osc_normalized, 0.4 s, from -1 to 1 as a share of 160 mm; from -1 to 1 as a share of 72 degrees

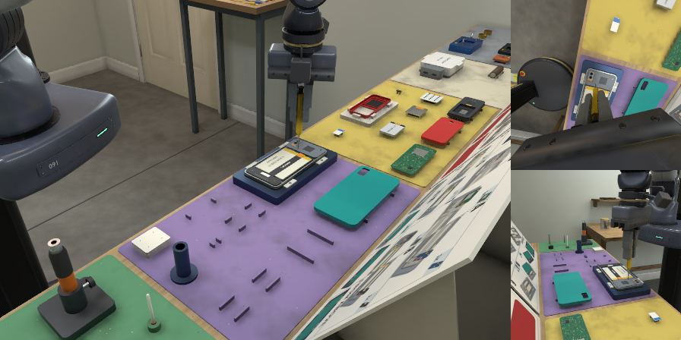R 510 231 99, 0 0 -100, 97 23 0, 11. Base. Camera 713 -456 449, -33 77 -55, 92 38 -1

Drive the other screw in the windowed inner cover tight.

[-0.011, 0.005, 0.000, -0.002, -0.001, -0.687, 1.00, 0.000, 0.000, 0.000]
